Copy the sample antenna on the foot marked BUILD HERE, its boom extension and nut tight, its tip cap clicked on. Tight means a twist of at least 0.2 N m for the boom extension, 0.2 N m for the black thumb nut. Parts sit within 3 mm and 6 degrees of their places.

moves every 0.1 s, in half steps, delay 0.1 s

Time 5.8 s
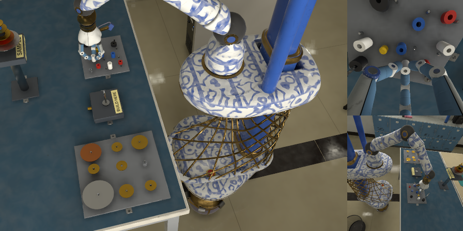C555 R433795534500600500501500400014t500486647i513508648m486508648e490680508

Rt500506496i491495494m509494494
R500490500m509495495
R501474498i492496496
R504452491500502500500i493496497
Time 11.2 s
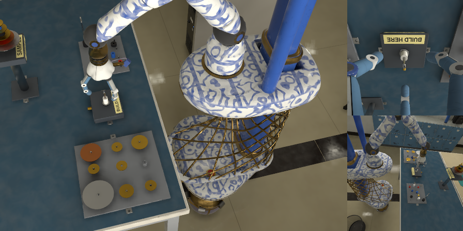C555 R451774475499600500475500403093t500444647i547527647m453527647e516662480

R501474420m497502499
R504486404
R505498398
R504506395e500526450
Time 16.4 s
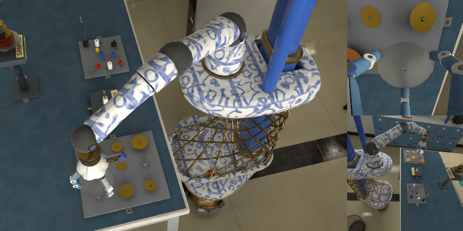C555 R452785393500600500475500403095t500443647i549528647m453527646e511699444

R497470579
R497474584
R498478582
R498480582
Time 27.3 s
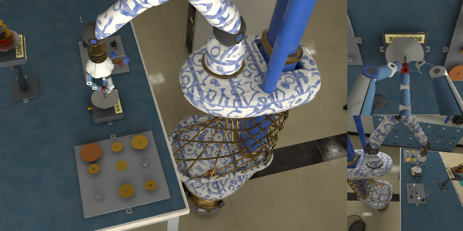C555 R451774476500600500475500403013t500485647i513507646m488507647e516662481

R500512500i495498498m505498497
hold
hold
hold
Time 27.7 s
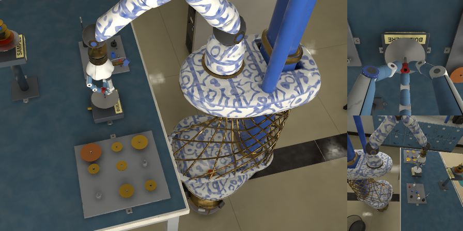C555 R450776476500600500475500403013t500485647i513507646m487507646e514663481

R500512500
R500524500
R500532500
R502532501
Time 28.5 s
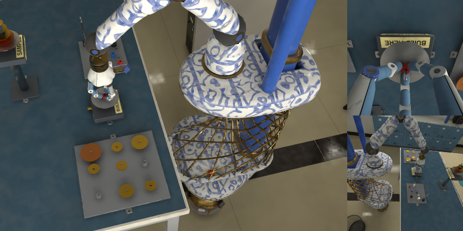C555 R451784476500600500475500403014t500485646i513507646m487507646e510666479

Rt500498500i501501500m499501500
R500498500t500498500i502501500m498501500
Rt500497500i502501500m498501500
Rt500495500i505503500m495503500
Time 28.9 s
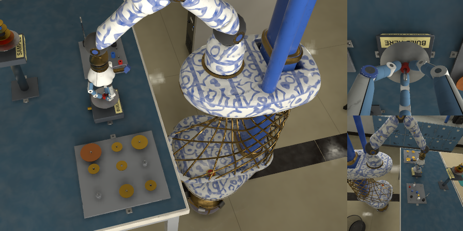C555 R451784476500600500475500403018t500483647i515508647m486508647e510666480

Rt500490500i509505500m491506500
R500498500t500486500i513508500m487508500
R500486500t500483500i515509500m485509500
R500468500t500482500i516509500m484510500
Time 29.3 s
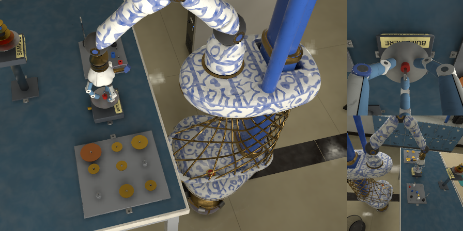C555 R451784476500600500475500403042t500470647i525514647m475514647e510666480

R501452494t500484500i514508500m485509500
R498444484
R493454460
R488474432500496500500t500499500e507510468
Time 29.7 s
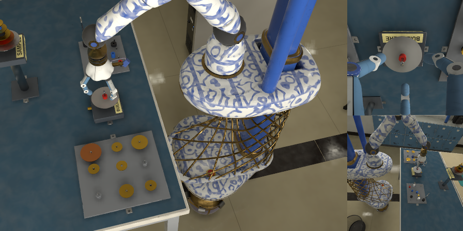C555 R450773474500600500475500403078t500452647i540523647m459524647e515662481

R485494409500494500500
R484508400500492500500i501501500
R482520399500492500500
R482528399500490500500
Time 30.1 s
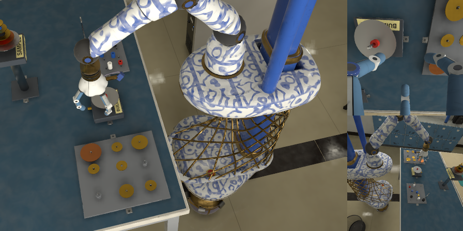C555 R447773454500600500479500402080t500452647i541524647m458524647e515666473

R483536402500490500500
R486542405497492501500
R486550416497494501500
R489554428497494501500
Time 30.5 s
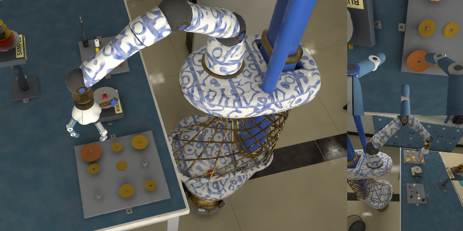C555 R443781433500600501486501401081t500452647i542524647m458524647e509678462

R492550453
R495538476
R498520490
R499506497
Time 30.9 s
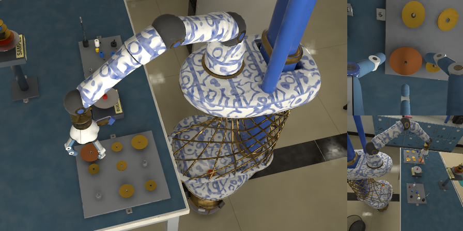C555 R442791424500600500488500401081t500452647i542524647m458524647e505688456

hold
hold
R502514501
R504528502
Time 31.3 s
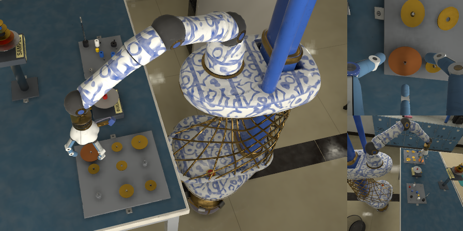C555 R442791424500600500488500401081t500452647i542524647m458524647e505688456

R504528502
R502520501e500512489
hold
R500502500
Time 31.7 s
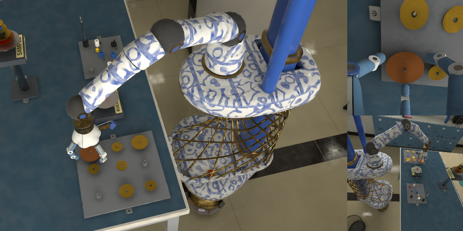C555 R442796424500600500488500401081t500452647i542524647m458524647e504691455

hold
Rt500505500i496497500m504497500
hold
Rt500505500i496497500m504498500
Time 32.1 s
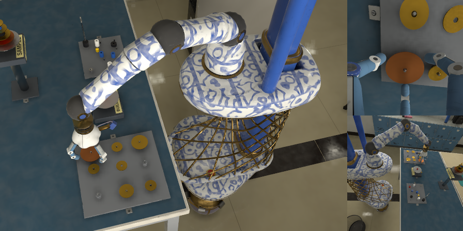C555 R442797424500600500488500401079t500453647i541524647m459524647e505691454

Rt500505500i495498500m504498500
Rt500505500i495498500m504498500
Rt500505500i495498500m504498500
Rt500502499i497498499
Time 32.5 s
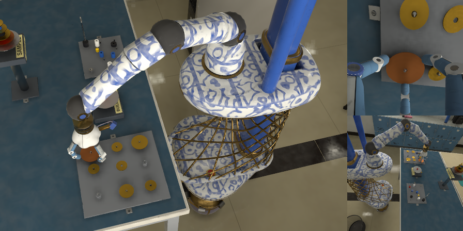C555 R442797424500600500488500401067t500459647i536521647m463521647e505691454

Rt500504499i495496499m506497499
hold
Ri495497499m505497499
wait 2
R500488500
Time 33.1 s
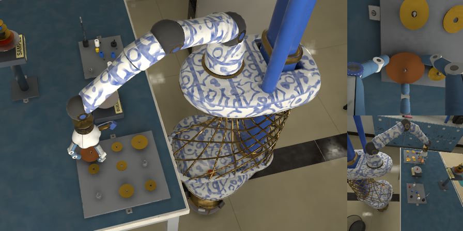C555 R442797424500600500488500401066t500459647i536521647m464521647e505691454

R501474503
R501458507
R502446516
R507436540502504501500
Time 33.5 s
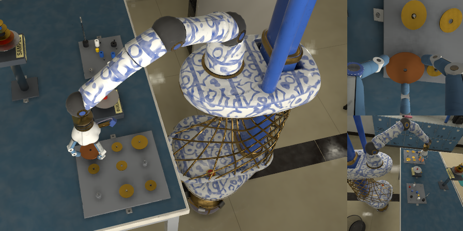C555 R442792425500600500488500401066t500459647i536521647m464521647e506688456

R510430563503506499500
R511434581501506498500
R514444591500508500500
R516454596500508500500
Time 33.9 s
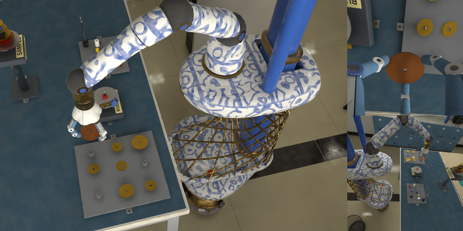C555 R444778437500600500484500401066t500459647i536521647m464521647e510676463

R516462600501508498500
R514472604501508498500
R514482604503508499500e518468538
R516500596503506499500e511480531
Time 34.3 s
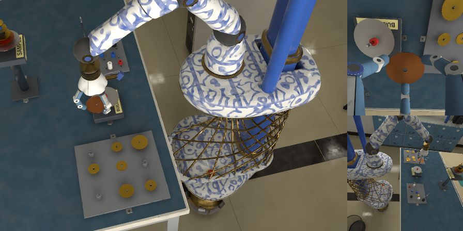C555 R448769458500600499478499402066t500459647i536521647m464521647e516664475

R514518580501506498500e500490526
R508526553
R502526525
R501518507
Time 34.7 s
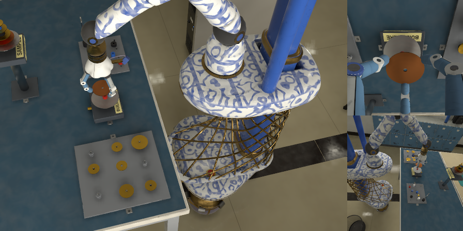C555 R450772475500600499474499403066t500459647i536521647m464521647e516661481

hold
hold
hold
R499506502
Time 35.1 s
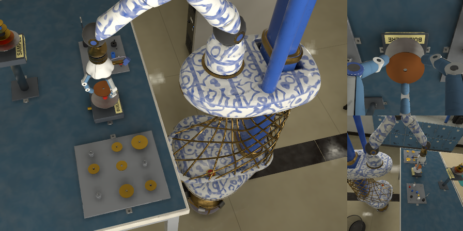C555 R451774476500600500474500403066t500459647i536521647m464521647e515662481

R501512503
R502512501
R500510500
R500508500
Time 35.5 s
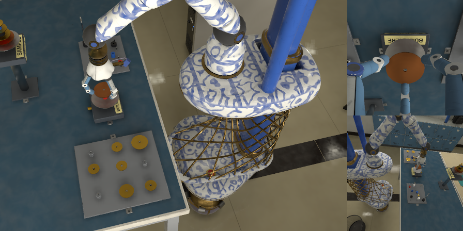C555 R451777477500600500474500403066t500459647i536521647m464521647e514663480

R500506500
R500504500
hold
hold
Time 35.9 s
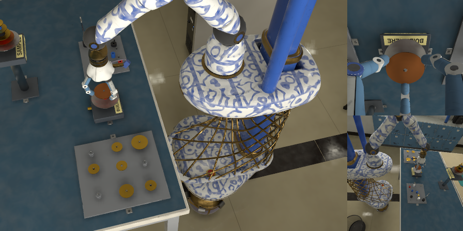C555 R451778477500600500474500403066t500459647i536521647m464521647e513664480

hold
R500512500
R500526500
R500528500
R500520500t500503499i497497499m504498499
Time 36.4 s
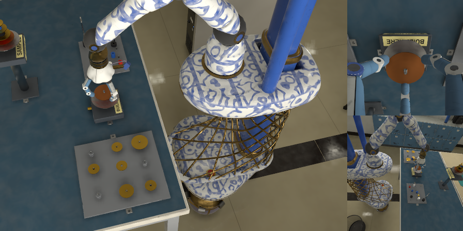C555 R451781476500600500475500403066t500459647i536521647m464521647e512665480

R502510501t500501500i499499500m501499500
R500502500t500499500i500501500m499500500
Rt500499500i501501500m499501500
Rt500498500i502501500m498501500
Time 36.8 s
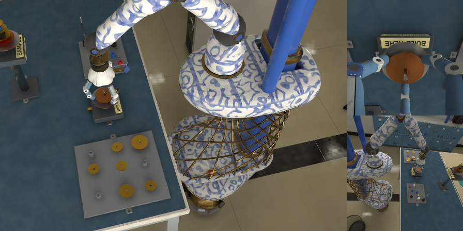C555 R451784476500600500474500403068t500458647i536521647m463521647e510666479

Rt500497500i502501500m498501500
Rt500495500i504502500m496502500
Rm497502500
R500496500
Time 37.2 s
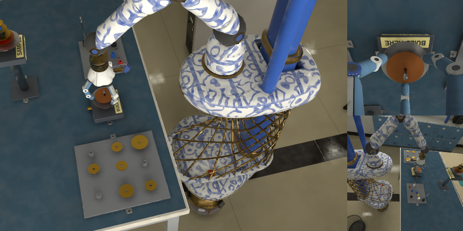C555 R451784476500600500474500403075t500454647i539523647m460523647e510666479

R500484500
R501468503t500502500i498499500m502499500
R502460510t500508500i493496500m507496500
R504460521t500512500i490494500m510494500
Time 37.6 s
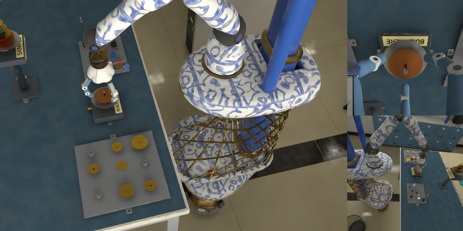C555 R451780477500600500475500403078t500453647i540523647m459523647e512664480

R506472546t500512500i489494500m511494500
R512486575t500512500i489494500m511494500
R515496591t500512500i489494500m511494500
R517504598502500501500t500502499i497498499m503498499e501490533
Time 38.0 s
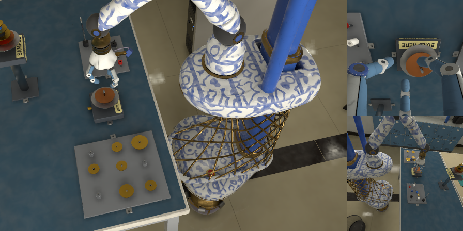C555 R453774489500600500474500403046t500469647i527516647m473516647e515660486

R517512603t500505499i494496498m506496498e496496531
R515516602t500504500i496498500m504498500
R516520600t500502500i497498500m503498500
R517526598t500503499i496498499m504498499
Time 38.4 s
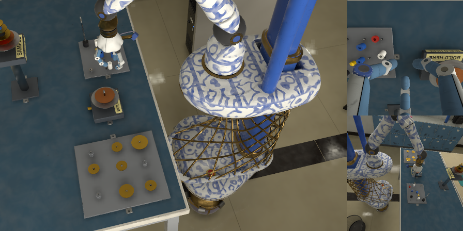C555 R456777511500600500475500403032t500476646i521512646m479512646e515659494

R516534590t500500501i499500500m501500500
R513540577t500503500i496498499m504498499
R508538551t500500501i501500501m499500501
R504530526
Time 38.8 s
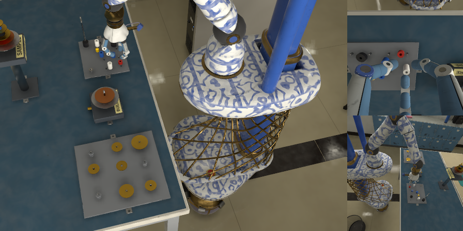C555 R459785529500600500475500403027t500477646i518511646m482511646e509661503

R501516507i502501501
hold
R500500500
hold
R500502500
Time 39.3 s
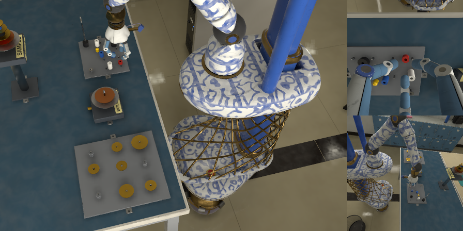C555 R460788531500600500475500403030t500477647i520511647m480511646e506663505

R502512501
R504526502
R503536503
R503542503
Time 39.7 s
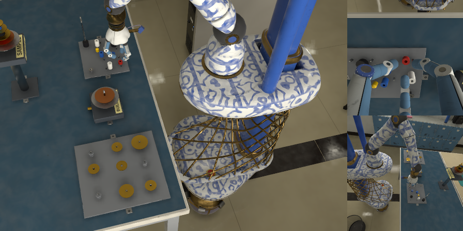C555 R460791531500600500475500403030t500477647i520511647m480511646e505665506

R502534501
R500520500
R500508500
hold
